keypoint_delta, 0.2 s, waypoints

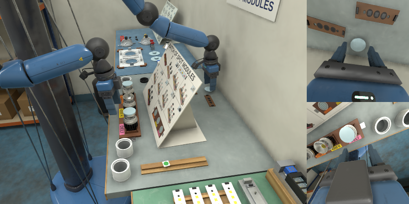R -163 465 676, 12 99 -1, -10 0 -100, 61. L 272 569 997, 8 100 1, -17 0 99, 64. Base. Camera 605, -2 56 83, 100 4 0

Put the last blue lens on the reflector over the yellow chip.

R501493498499500514500501488 L499504500501501499498501499 B500500500
